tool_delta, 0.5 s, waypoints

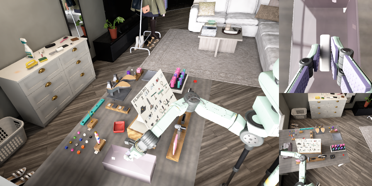R -119 916 573, -50 85 17, 33 0 95, 18. Base. Camera 1063, -4 62 78, 100 6 0

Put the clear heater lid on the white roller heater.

R453521315500501501490 B500500500
